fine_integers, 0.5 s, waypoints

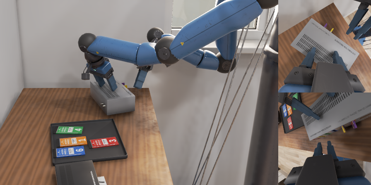R 411 -145 84, 34 43 -83, 14 -90 -41, 20. L 537 -142 87, -32 -33 -89, -72 69 0, 60. Camera 525 1318 660, -7 -92 -38, -100 7 3
41090,-14549,8415,-26445,-765,-5147,1992,53697,-14237,8698,10541,-24751,2581,5991

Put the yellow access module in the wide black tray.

42784,-20974,4490,-28841,-4373,-6915,1992,53683,-14186,6685,10581,-24773,2521,6000
